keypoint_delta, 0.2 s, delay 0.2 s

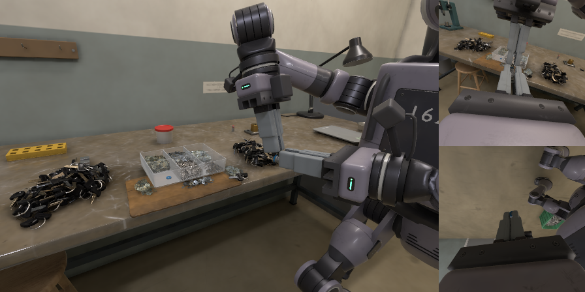R 103 136 372, 23 94 -25, 70 1 71, 6. L 127 151 348, -71 13 69, 70 0 72, 11. Camera 303, 1 35 94, 100 -3 0

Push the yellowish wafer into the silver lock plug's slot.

R500503501497500496503500503 L500500500493500492507500508
